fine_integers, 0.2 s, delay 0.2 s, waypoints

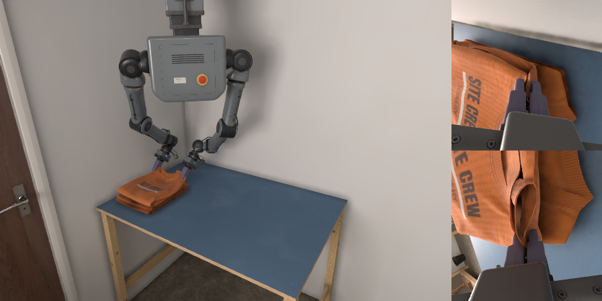R 226 59 88, -36 52 -77, 60 -51 -62, 8. L 371 228 86, -34 53 -78, 60 -52 -61, 8. Base. Camera -1413 46 892, 92 -14 -37, -15 -99 -1
22595,5907,8793,-22648,-9730,1700,776,37102,22795,8638,-22736,-9586,1571,835,0,0,0

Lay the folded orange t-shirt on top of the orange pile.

22715,5747,8378,-22654,-9730,1707,709,37158,22754,8433,-22621,-9650,1632,722,36,-36,-4
